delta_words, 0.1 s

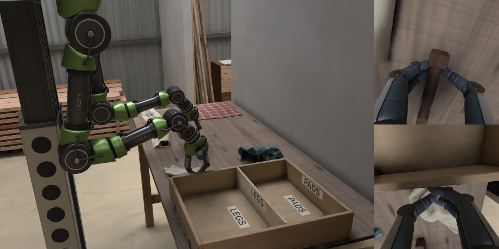R 10 623 1134, 0 100 0, -97 0 -24, 0, tips 0 -4 144, 12 2 144, -12 2 145. L -11 652 1575, -1 100 0, 92 1 40, 22, tips 0 18 145, 12 -20 147, -12 -23 148. Base. Camera 685, -2 35 94, 100 4 0

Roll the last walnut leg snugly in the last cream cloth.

R right 0t500524483i500483491m500480489 L right 14 away 23 ccw 2 close 15t500474488i500523491m500528490 B500500500
